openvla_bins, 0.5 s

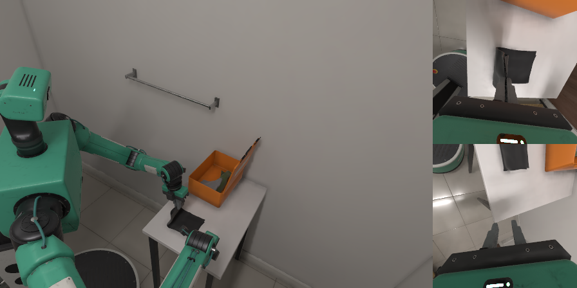R -25 408 949, 11 50 86, 47 -79 39, 30. L -177 286 1170, 4 83 55, 88 24 -42, 3. Base. Camera 1063, 10 -79 -61

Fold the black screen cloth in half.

128 128 128 128 128 128 70 157 150 126 157 99 169 9 128 128 128
